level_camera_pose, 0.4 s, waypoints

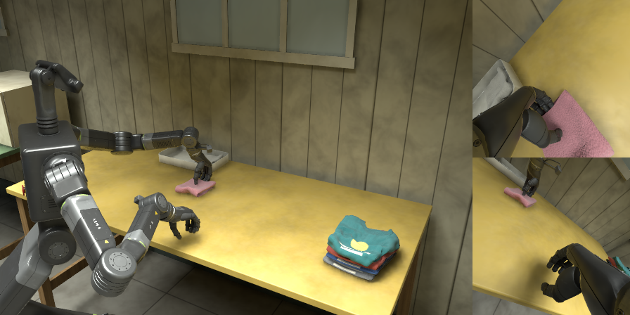R -200 858 1347, 10 98 14, 61 -17 77, 30, tips 15 24 125, 21 69 126, 4 69 125, -12 70 121, -27 72 109. L -173 878 1792, -21 95 -25, -61 -33 -73, 43, tips 15 -18 124, 21 -76 125, 4 -76 125, -13 -77 121, -28 -78 109. Base. Camera 905, -1 39 92, 100 2 0
R450714587510598514561483577030t500500500i500500500m500500500r500500500l500500500 L457720698479595475439467427043t500500500i500500500m500500500r500500500l500500500 B500500500

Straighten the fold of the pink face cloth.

Rt500501499l500499500 L455719696479595475439467428044
